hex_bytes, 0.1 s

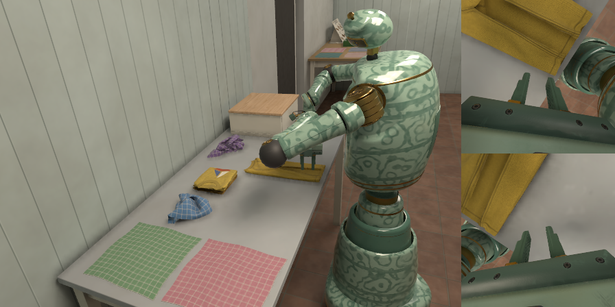R 297 695 1494, -9 99 -6, -47 1 88, 30. L 255 699 1265, 2 99 11, 98 0 -18, 31. Base. Camera 1558, -4 43 90, 100 9 0

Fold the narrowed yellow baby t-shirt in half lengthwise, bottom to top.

80A78581F832806739BB18028248287FF80C870B79800800800
